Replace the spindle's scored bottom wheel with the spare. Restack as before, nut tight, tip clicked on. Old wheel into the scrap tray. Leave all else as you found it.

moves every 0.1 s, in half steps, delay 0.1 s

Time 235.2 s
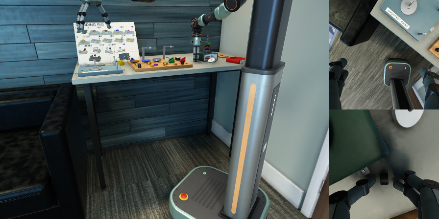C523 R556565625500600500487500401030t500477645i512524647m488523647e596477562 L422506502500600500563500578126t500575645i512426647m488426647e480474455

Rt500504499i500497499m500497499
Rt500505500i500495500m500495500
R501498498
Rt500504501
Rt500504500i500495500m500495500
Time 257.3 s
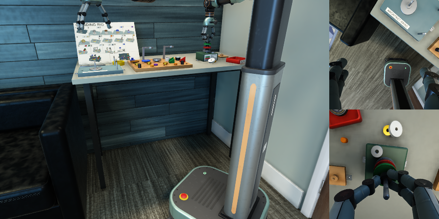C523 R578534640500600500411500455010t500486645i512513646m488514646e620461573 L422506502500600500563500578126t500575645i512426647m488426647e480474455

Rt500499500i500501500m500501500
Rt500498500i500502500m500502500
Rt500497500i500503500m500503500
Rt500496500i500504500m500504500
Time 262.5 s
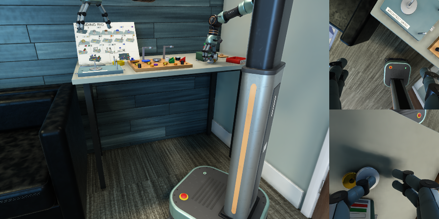C523 R574561606484598489422481440029t500476645i512522646m488522647e628471556 L422506502500600500563500578126t500575645i512426647m488426647e480474455

R489514480
R489512480
R491506483
R494506484
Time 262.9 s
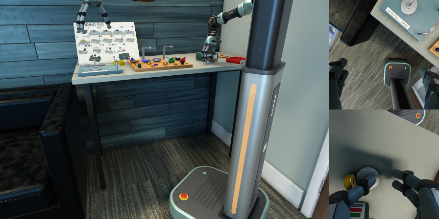C523 R571562603484598488422480440028t500477645i512522646m488522647e628472554 L422506502500600500563500578126t500575645i512426647m488426647e480474455

Rt500498501
hold
Rt500497501
R501504496
R501494496t500496501
R501480496t500492501i500504500m500504500
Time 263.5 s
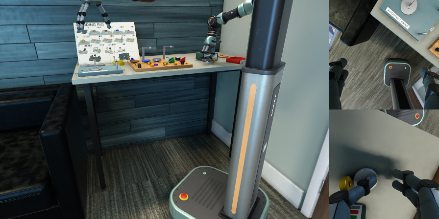C523 R571562602484598488422480440027t500478645i512522646m488522647e628473554 L422506502500600500563500578126t500575645i512426647m488426647e480474455

R506464502t500485500i500513500m500513500
R513454504501500498500t500486500i500515500m500515500
R529468515506496493500t500491500
R544488526510492488500
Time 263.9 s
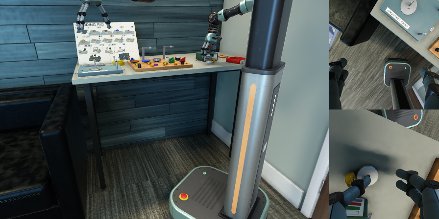C523 R572556602484598488422480440050t500465646i512532647m488532647e632469556 L422506502500600500563500578126t500575645i512426647m488426647e480474455

R556500536513490483500
R561504539516490482500
R553504533513492485500
R539502522509494490500
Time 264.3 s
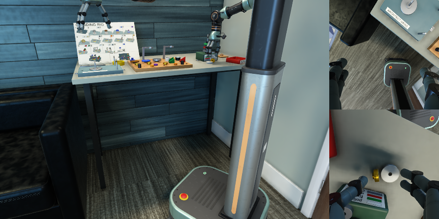C523 R583555610495600496425494434059t500461646i512537646m488537647e635465558 L422506502500600500563500578126t500575645i512426647m488426647e480474455

R520500510
R506498502502498499500
hold
hold
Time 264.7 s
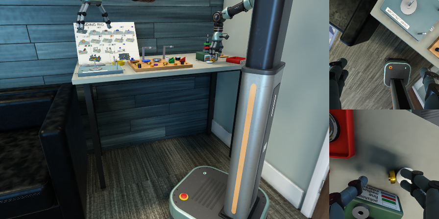C523 R589556614500600500427500432059t500461646i512537646m488537647e636464559 L422506502500600500563500578126t500575645i512426647m488426647e480474455

hold
hold
R501514496
R501530496
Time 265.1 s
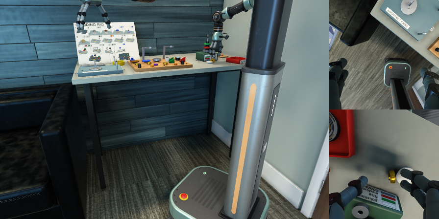C523 R588556614500600500427500432059t500461646i512537646m488537647e636464559 L422506502500600500563500578126t500575645i512426647m488426647e480474455

R502526499
R506514502
R507504504
R509500505
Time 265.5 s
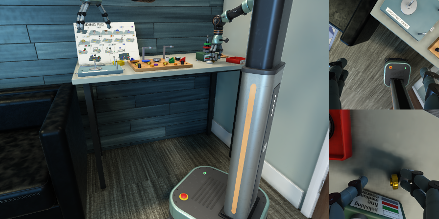C523 R589561614500600500427500432059t500461646i512537646m488537647e633467557 L422506502500600500563500578126t500575645i512426647m488426647e480474455

R509498505
R509498505
R509498505
R509498505
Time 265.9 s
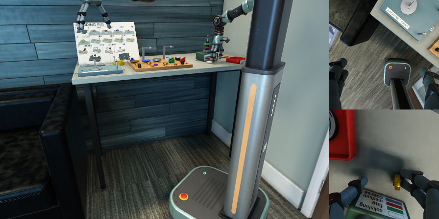C523 R591562616500600500427500432059t500461646i512537646m488537647e633467558 L422506502500600500563500578126t500575645i512426647m488426647e480474455

hold
hold
R501498498
hold
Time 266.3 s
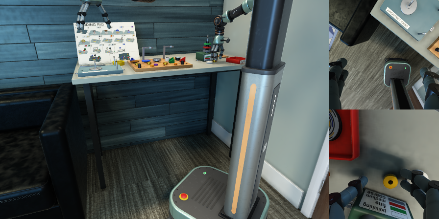C523 R592562616500600500427500432059t500461646i512537646m488537647e633466558 L422506502500600500563500578126t500575645i512426647m488426647e480474455

hold
R490492491500512500500
R481488486500524500500
R478486483500530500500
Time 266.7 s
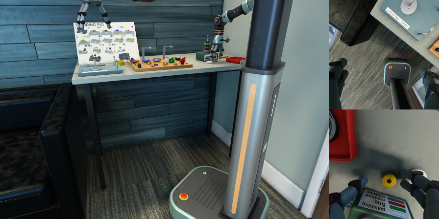C523 R590561616500600500423500436059t500461646i512537646m488537647e633467558 L422506502500600500563500578126t500575645i512426647m488426647e480474455

R478486483500534500500
R476486482500534500500
R476486482500532500500
R476486484500534500500
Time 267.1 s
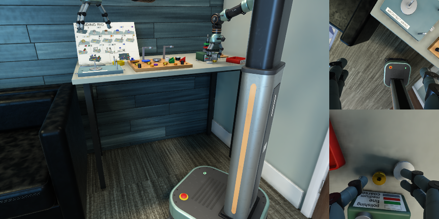C523 R585559613500600500410500457059t500461646i512537646m488537647e633467557 L422506502500600500563500578126t500575645i512426647m488426647e480474455

R477486485500534500500
R476486484500532500500
R476486482500532500500
R478486483500530500500
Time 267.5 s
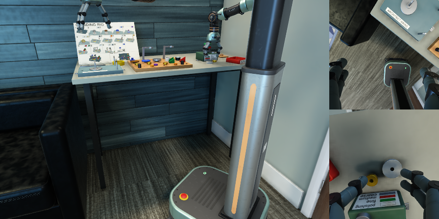C523 R580556610500600500402500480059t500461646i512537646m488537647e632469556 L422506502500600500563500578126t500575645i512426647m488426647e480474455

R481488486500526500500
R488492492500516500500
R497496497500506500500
hold
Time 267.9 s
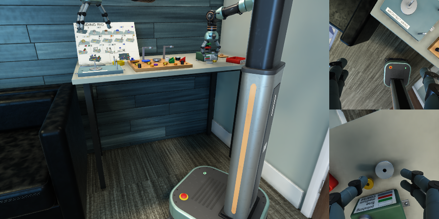C523 R577554608500600500400500496059t500461646i512537646m488537647e631470555 L422506502500600500563500578126t500575645i512426647m488426647e480474455

hold
R501498496
R501500496
R501516496
R501532498
R499540498
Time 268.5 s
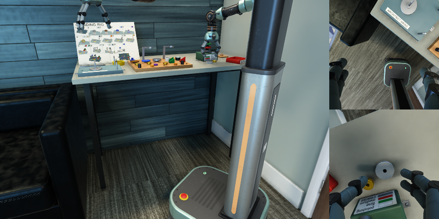C523 R577556608500600500400500496059t500461646i512537646m488537647e630471555 L422506502500600500563500578126t500575645i512426647m488426647e480474455

R501538498
R501526498
R501514498
R501508496
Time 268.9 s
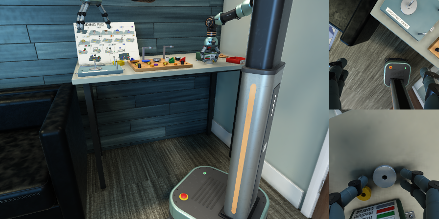C523 R577564608500600500400500496059t500461646i512537646m488537647e625475552 L422506502500600500563500578126t500575645i512426647m488426647e480474455

R501506496
R501502498
R501500498
hold
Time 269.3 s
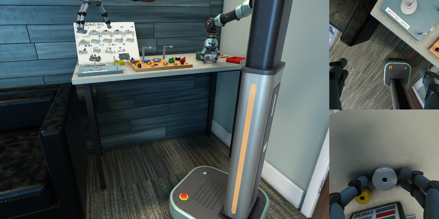C523 R577566607500600500400500496059t500461646i512537646m488537647e624475552 L422506502500600500563500578126t500575645i512426647m488426647e480474455

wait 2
Rt500505499i500496500m500496500
Ri500495500m500495500
Rt500505500
Rt500505500i500495500m500495500
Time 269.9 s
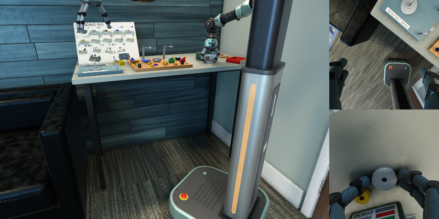C523 R577566607500600500400500496052t500465645i512534646m488535646e624475552 L422506502500600500563500578126t500575645i512426647m488426647e480474455

Rt500505500i500495500m500495500
Rt500505500i500495500m500495500
Rt500505500i500495500m500495500
Rt500505500i500495500m500495500
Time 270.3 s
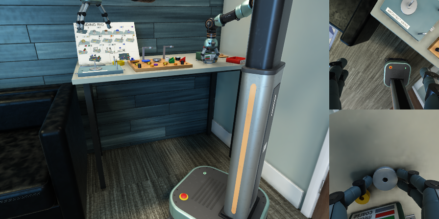C523 R576566607500600500400500496043t500471645i512530647m488531647e624475552 L422506502500600500563500578126t500575645i512426647m488426647e480474455

Rt500499500i500499500m500495500
R502500499t500502500i500498500m500499500
Rt500508498i500494499m500495499
Rt500514496i500491498m500492498
Rt500514496i500489498m500490498
Rt500513496i500488497m500489497
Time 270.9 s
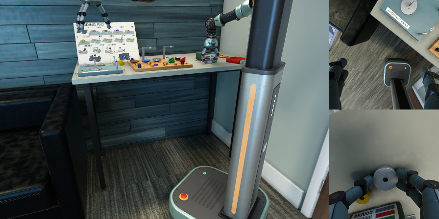C523 R577566608500600500400500496039t500473645i512529647m488529647e624475552 L422506502500600500563500578126t500575645i512426647m488426647e480474455

hold
hold
R502494499m500490498
R502488499
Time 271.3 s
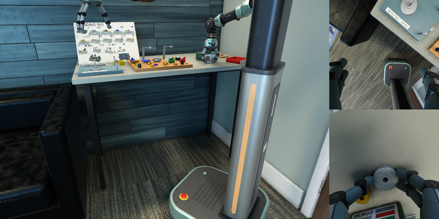C523 R577566608500600500400500496038t500473645i512529646m488528646e624475552 L422506502500600500563500578126t500575645i512426647m488426647e480474455

R501484498t500511497i500490498m500492498
R501484496t500509498i500492499m500493499
R499488496
hold
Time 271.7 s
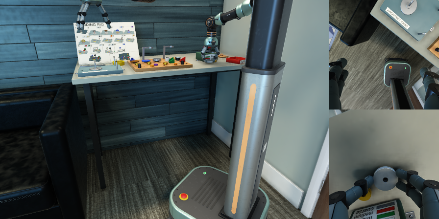C523 R577563608500600500400500496038t500473645i512529647m488528646e626474552 L422506502500600500563500578126t500575645i512426647m488426647e480474455

Ri500492498
hold
hold
hold
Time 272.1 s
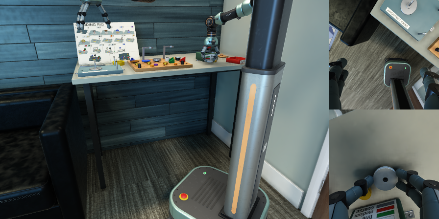C523 R577563607500600500400500496038t500473645i512529647m488528647e626474552 L422506502500600500563500578126t500575645i512426647m488426647e480474455

R501498498
R502498501
hold
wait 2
R501490498
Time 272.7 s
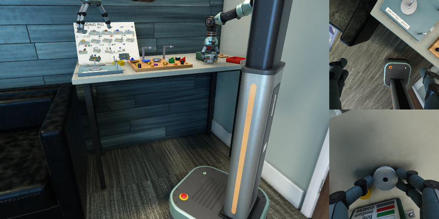C523 R577563608500600500400500496038t500473645i512529647m488528647e626474553 L422506502500600500563500578126t500575645i512426647m488426647e480474455

R501478498
R499456502
R498438508500498500500
R494428521500492500500
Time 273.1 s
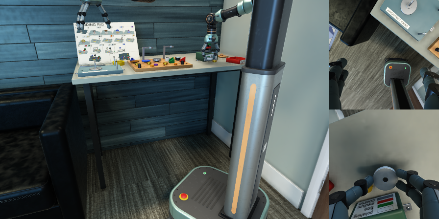C523 R577557609500600500400500496038t500473645i512529647m488528647e628472554 L422506502500600500563500578126t500575645i512426647m488426647e480474455

R490422534500484500500
R486416546500478500500
R486412552500476500500
R485408556500476500500
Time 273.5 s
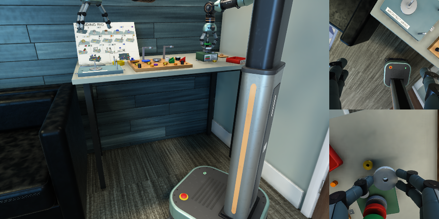C523 R574540617500600500401500483038t500473645i512529647m488528647e631465562 L422506502500600500563500578126t500575645i512426647m488426647e480474455

R486410554500476500500
R492418554500476500500
R500430554500476500500
R519454556500478500500
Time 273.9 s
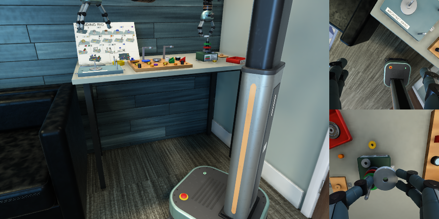C523 R572522630500600500406500466038t500473645i512529647m488528647e629457572 L422506502500600500563500578126t500575645i512426647m488426647e480474455

R533478556500482500500
R532498539500488500500
R521508521502494501500
R509508505502498501500
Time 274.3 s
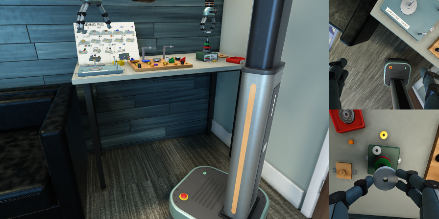C523 R578519640500600499411500455038t500473645i512529647m488528647e626453577 L422506502500600500563500578126t500575645i512426647m488426647e480474455

hold
hold
hold
hold
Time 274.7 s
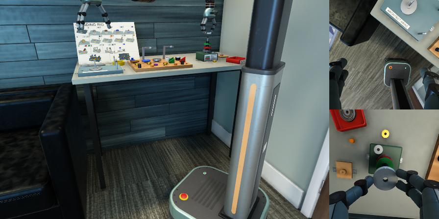C523 R578520641500600500411500454038t500473645i512529647m488528647e626454577 L422506502500600500563500578126t500575645i512426647m488426647e480474455

hold
R501498496
R501500496
R501502496
R501504496
R501506496
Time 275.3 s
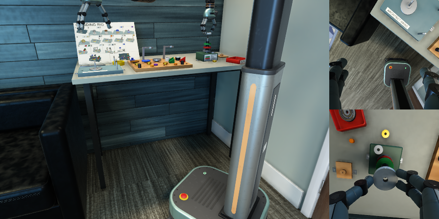C523 R578521641500600500411500455038t500473645i512529647m488528647e625454577 L422506502500600500563500578126t500575645i512426647m488426647e480474455

R501508496
R501508496
R501506498
R501504498
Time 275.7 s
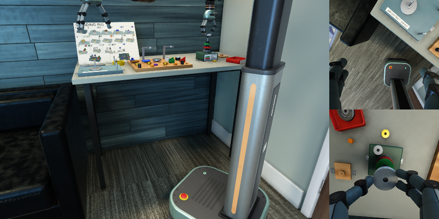C523 R578523640500600500411500455038t500473645i512529647m488528647e625455576 L422506502500600500563500578126t500575645i512426647m488426647e480474455

hold
hold
hold
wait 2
R502496494
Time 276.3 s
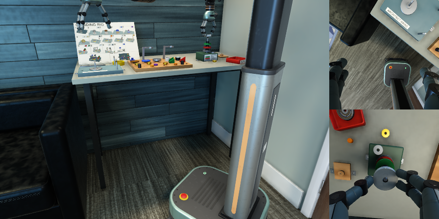C523 R578524641500600500411500455038t500473645i512529647m488528647e624456576 L422506502500600500563500578126t500575645i512426647m488426647e480474455

hold
hold
hold
R501508496
R499522498
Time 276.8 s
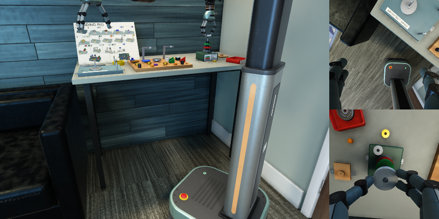C523 R578524640500600500411500455038t500473645i512529647m488528647e625456576 L422506502500600500563500578126t500575645i512426647m488426647e480474455

R499528498
R501524496
R501518496
R501510496
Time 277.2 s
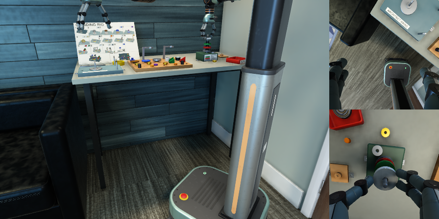C523 R578529640500600500411500455038t500473645i512529647m488528647e622459575 L422506502500600500563500578126t500575645i512426647m488426647e480474455

R501506496
R501506496t500507498i500494499m500495499
R501504496t500502500i500498500m500498500
Rt500499500i500501500m500501500
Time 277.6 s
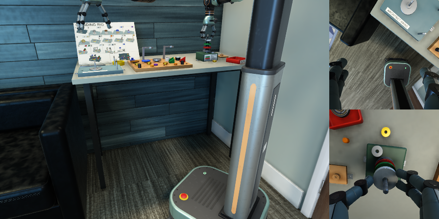C523 R578532640500600500411500455039t500473645i512529647m488528647e621460574 L422506502500600500563500578126t500575645i512426647m488426647e480474455

Rt500498500i500502500m500502500
Rt500497500i500504500m500504500
R501498498t500496500i500504500m500505500
Rt500491500i500507500m500507500
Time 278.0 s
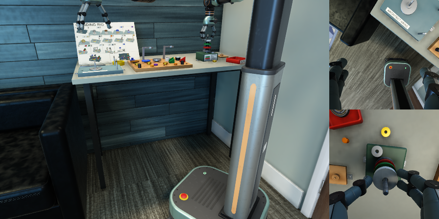C523 R578532640500600500411500455045t500470646i512531647m488531647e621460574 L422506502500600500563500578126t500575645i512426647m488426647e480474455

hold
hold
hold
hold
hold
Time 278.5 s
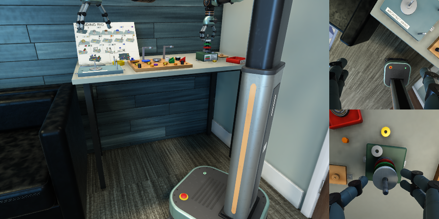C523 R578532640500600500411500455059t500461646i512537647m488537647e621460574 L422506502500600500563500578126t500575645i512426647m488426647e480474455

Rt500498500i500502500m500502500
Rt500489502i500511502m500511502
Rt500478503i500522502m500523502
Rt500470500i500527501m500531500
Ri500526498
Rt500485497m500516497
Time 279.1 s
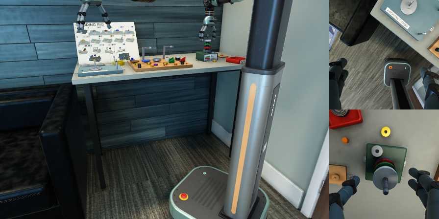C523 R578532640500600500411500455100t500440648i512557649m488558649e621460574 L422506502500600500563500578126t500575645i512426647m488426647e480474455

Rt500492498
hold
Rm500501500
R507498492502492501500t500512500i500492499m500491500
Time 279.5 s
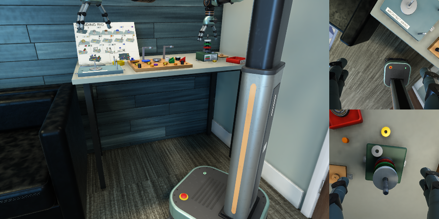C523 R578532640500600500411500455126t500425646i512573647m488574646e621460574 L422506502500600500563500578126t500575645i512426647m488426647e480474455

R518502482503480503500i500489499m500487500
R526506475505470504500t500511500i500489500m500489500
R531506472507464504500t500508500i500489500m500489500
R530508471507462506500t500506500i500488500m500489500
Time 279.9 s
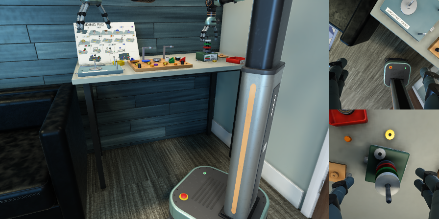C523 R581533638499600502417500444109t500437646i512563647m488562647e627458573 L422506502500600500563500578126t500575645i512426647m488426647e480474455

R525512474505464506500t500506500i500489500m500489500
R518526480505470504500t500506500i500489500m500489500
R515546486503480503500t500506500i500488496m500489496
R509554490t500507499i500488492m500489492
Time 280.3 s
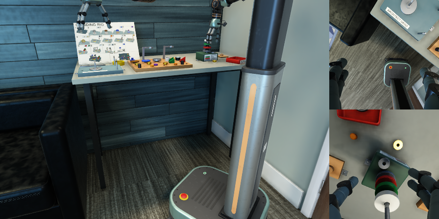C523 R586537633494600505435500424088t500444646i512550647m488549647e636453570 L422506502500600500563500578126t500575645i512426647m488426647e480474455

R501554496t500508499i500487485m500487485
R498538499t500509496i500489487m500488487
R499516498t500509493i500497493m500496493
Rt500509490i500497497m500497497
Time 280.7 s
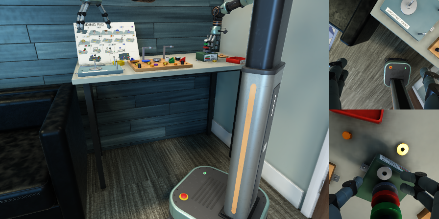C523 R587548633493600505437500422061t500454645i512532633m488532633e631460567 L422506502500600500563500578126t500575645i512426647m488426647e480474455

Rt500512488i500501500m500502500
Rt500508498i500498499m500499499
Rt500498501i500498500m500497500
Rt500499498
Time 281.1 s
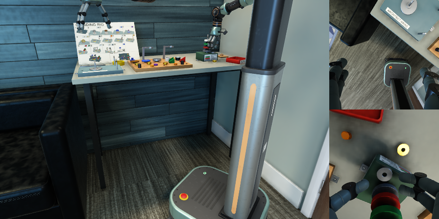C523 R587549633493600505437500422047t500467633i512531631m488531631e631461567 L422506502500600500563500578126t500575645i512426647m488426647e480474455

Rt500502494i500498500m500498500
Rt500504495
Rt500504498
R501504498t500500501i500498499m500498499
R501514498t500502500i500500499m500500499
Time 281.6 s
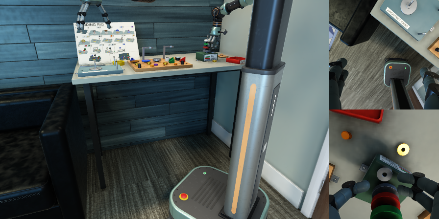C523 R587549633493600505437500422042t500469630i512528631m488528631e631461567 L422506502500600500563500578126t500575645i512426647m488426647e480474455

R499520496i500501500
R501522496i500501500m500501500
R501518498
R501512498
